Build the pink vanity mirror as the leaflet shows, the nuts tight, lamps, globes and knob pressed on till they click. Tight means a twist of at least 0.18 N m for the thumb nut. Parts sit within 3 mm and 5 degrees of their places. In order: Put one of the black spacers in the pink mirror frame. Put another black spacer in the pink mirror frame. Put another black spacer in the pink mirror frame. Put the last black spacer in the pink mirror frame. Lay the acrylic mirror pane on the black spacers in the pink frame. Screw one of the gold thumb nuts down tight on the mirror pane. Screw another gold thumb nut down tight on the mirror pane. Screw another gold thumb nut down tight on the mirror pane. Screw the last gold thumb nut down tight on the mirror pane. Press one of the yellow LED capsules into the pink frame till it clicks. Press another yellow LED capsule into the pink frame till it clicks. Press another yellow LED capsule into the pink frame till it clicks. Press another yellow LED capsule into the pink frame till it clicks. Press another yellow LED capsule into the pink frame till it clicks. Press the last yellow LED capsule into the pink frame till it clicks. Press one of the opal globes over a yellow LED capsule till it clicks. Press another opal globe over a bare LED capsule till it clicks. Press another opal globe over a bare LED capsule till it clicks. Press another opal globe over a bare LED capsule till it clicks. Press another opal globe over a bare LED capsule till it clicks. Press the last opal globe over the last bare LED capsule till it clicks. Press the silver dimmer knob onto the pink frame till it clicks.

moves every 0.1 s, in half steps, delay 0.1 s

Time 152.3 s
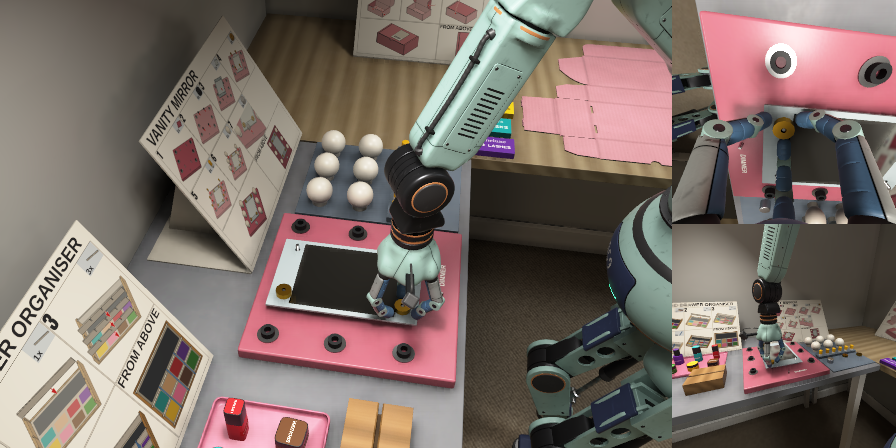C543 R526696413500600500412500547032t500476646i521512646m479512646e571560424

R500500500501388498500
R500500500500388500500
R500500500500390500500
R500498500502392501500
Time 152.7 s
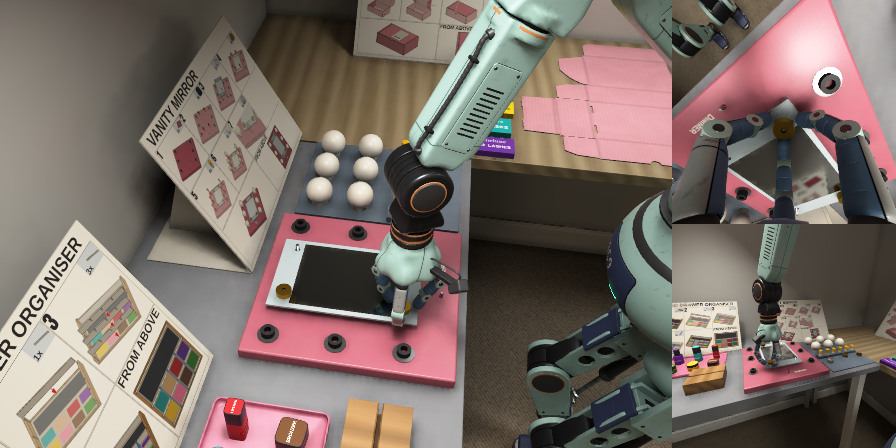C543 R526696413500600500406500465033t500475646i521512646m479512646e571560424

R500500500502390501500
R500500500500390500500
R500500500501388498500t500504500i496498500m503498500
R500500500503390499500
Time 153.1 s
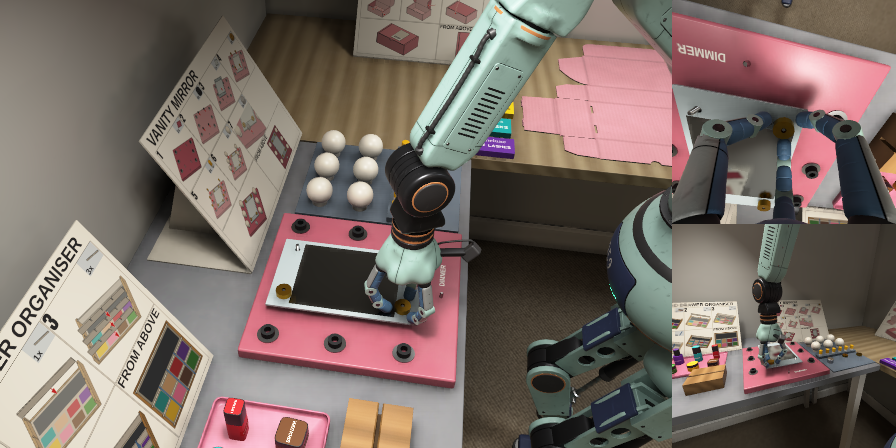C543 R526696413500600500463500407033t500475646i521512646m479512646e571560424

R500502500500398500500t500504500i496498500m503498500
R500502500500434500500t500504500i496498500m504498500
Rt500504500i496498500
Rt500504500i497497500m504498500
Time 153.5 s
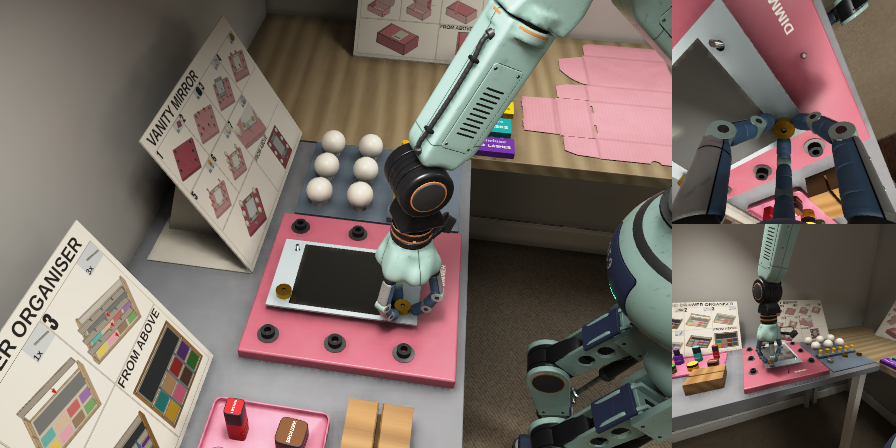C543 R526696413500600500530500405024t500480646i517510646m482510646e571560424

Rt500501500i499499500m501500500
R500502500500508500500t500507497i492494496m509495496
R500502500500546500500t500513493i484490490m517491490
R500502500500588500500t500518491i479487487m521488487
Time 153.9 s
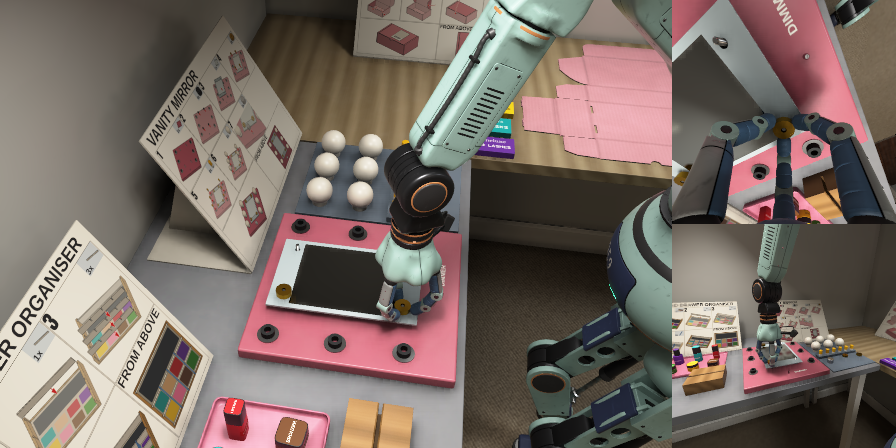C543 R526696413500600500530500404022t500481647i516510647m483510647e571560424

R500500500500608500500t500517491
R502500501499612502500t500516492
R502500501499608502500
R501500498498608499500i480489487
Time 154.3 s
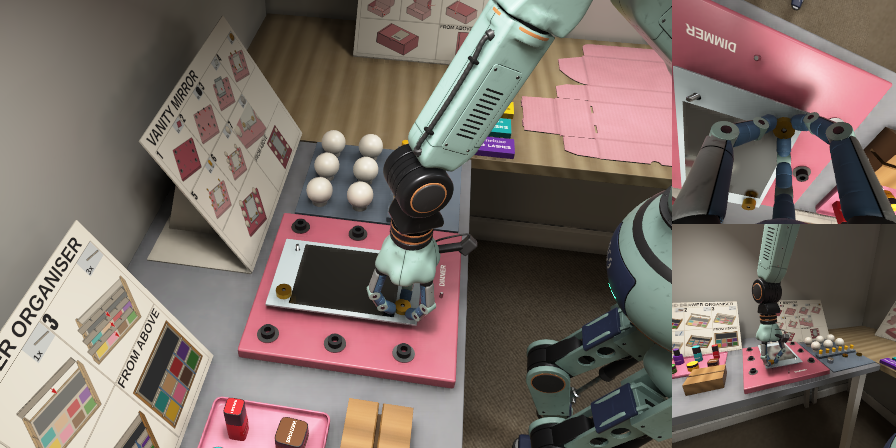C543 R526696413500600500458500409019t500482646i515509646m485509646e571560424

R501500498498610499500
R500500500499612502500
R501498498499610502500
R501498498500612500500
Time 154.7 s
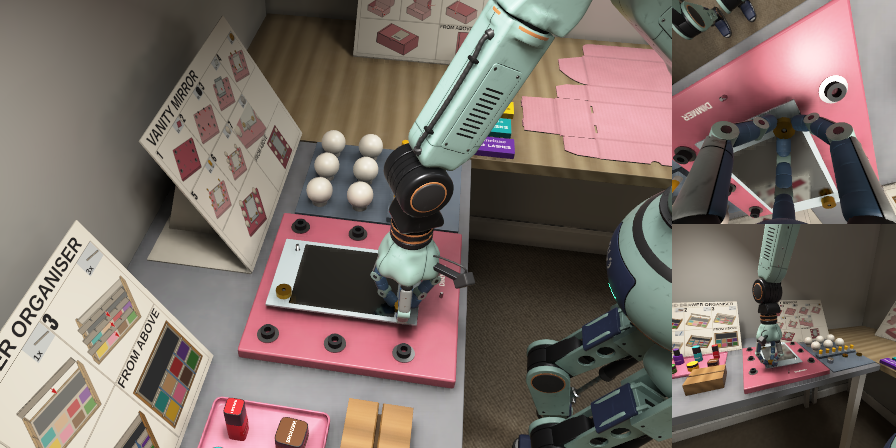C543 R526696413500600500405500469019t500483646i515509646m485508646e571560424

R500500500500610500500
R501500498499610502500
R501498498499610502500
R500498500499610502500
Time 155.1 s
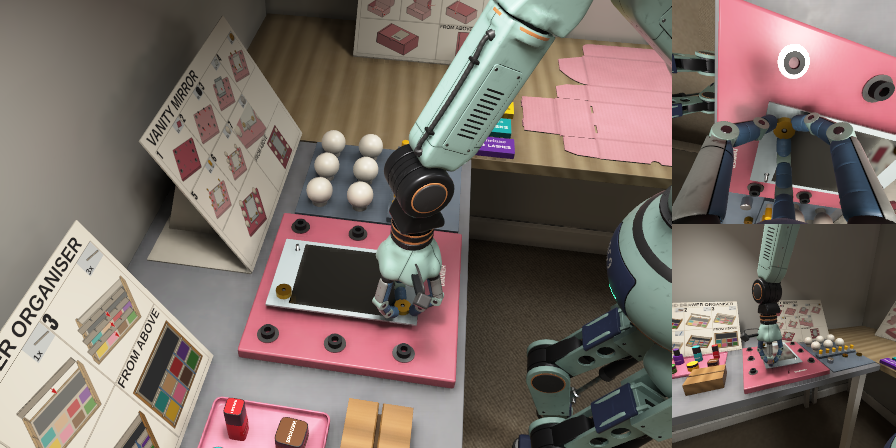C543 R526696413500600500413500549019t500483646i515509646m485509646e571560424

R498498499499608502500
R498498499500608500500
R500498500500610500500
R500498500499610502500
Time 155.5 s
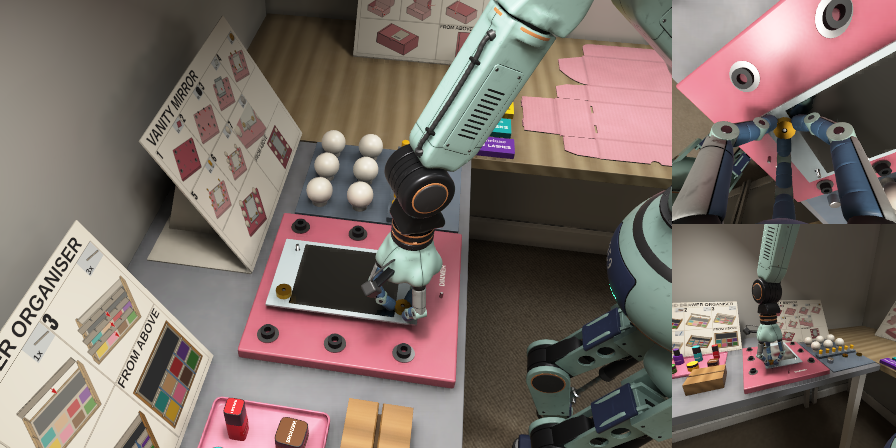C543 R526696413500600500477500597019t500483646i515509646m485509646e571560424

R500498500499612502500
R500498500500610500500t500511495i484491491m515491492
R500498500500610500500t500504499i494497498m505497498
R500498500500594500500t500499500i500501500m499500500
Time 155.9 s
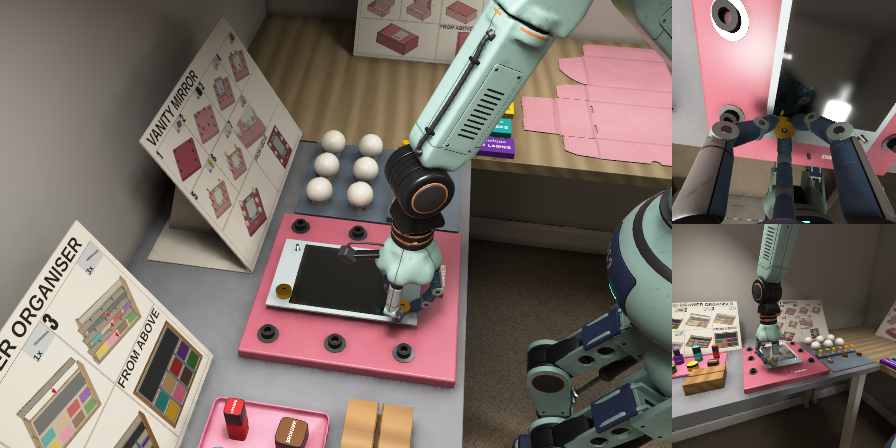C543 R526696413500600500557500582019t500483646i516509646m486509646e571560424

R500498500500516500500t500497500i501503500m496500500
R500500500500436500500t500496500i502505500m495500500
R502500501500398500500
R502500501500388500500
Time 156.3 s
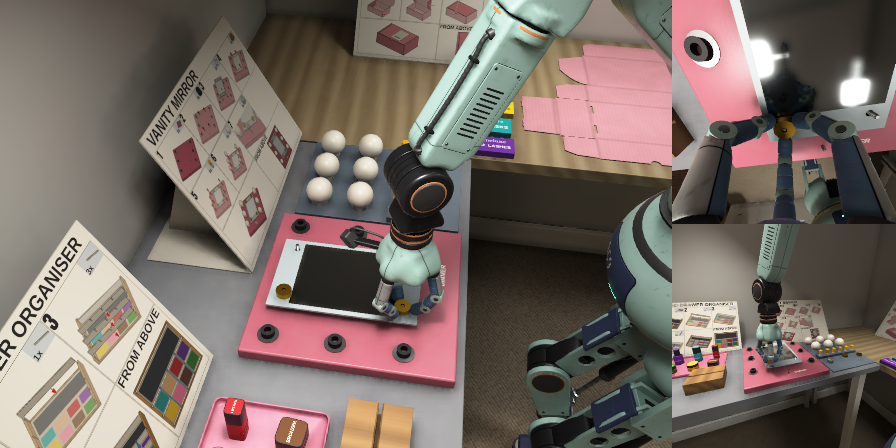C543 R526696413500600500569500573025t500480646i518510646m483511646e571560424

R500500500500388500500t500498500i502501500m498500500
R500500500500390500500t500498500m498500500
R500500500502390501500t500498500
R500500500502392501500t500504500i496498500m503498500
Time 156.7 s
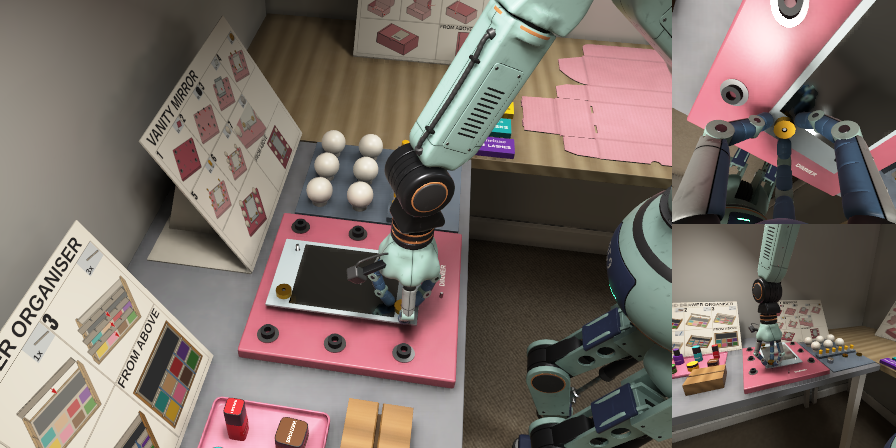C543 R526696413500600500491500600030t500477646i520512646m480511646e571560424

R500500500501390498500
R500502500501396498500
R500502500500434500500t500504500i496497500m504498500
R500500500t500499500i496497500m504498500
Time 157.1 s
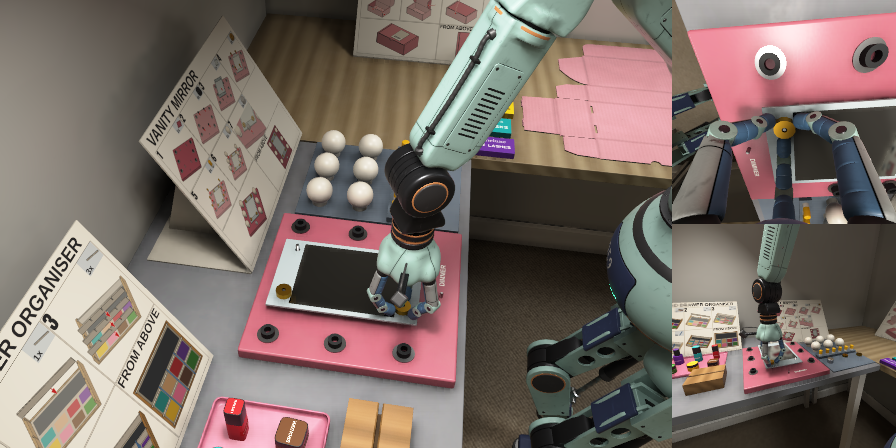C543 R526696413500600500422500562024t500480646i517510647m483510646e571560424

Rt500502499i497497498m504498498
R500502500500500500500t500509496i489493494m511494494
R500502500t500516493i481489488m519490489
Rt500516492i479488487m520489488
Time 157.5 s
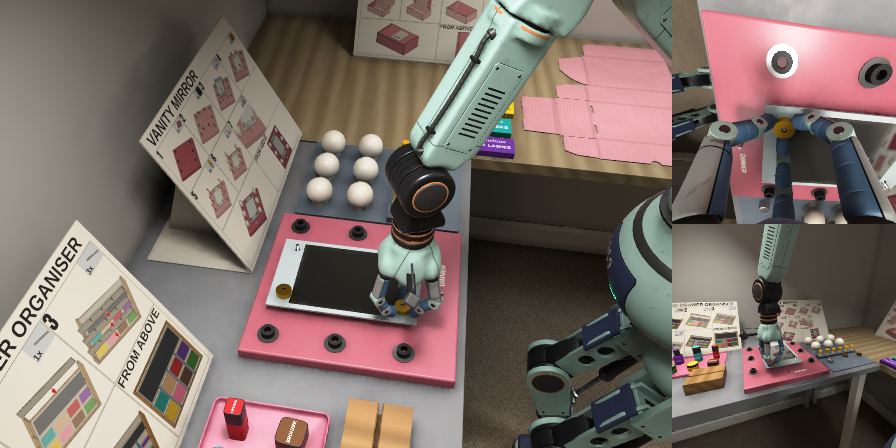C543 R526696413500600500416500555021t500481646i516509646m484508646e571560424

R500500500500504500500t500518491i476486484m524488485
R498500499500518500500t500525485i468481475m531484476
R498500499500534500500t500526484i467481473m532483475
R498498499500542500500
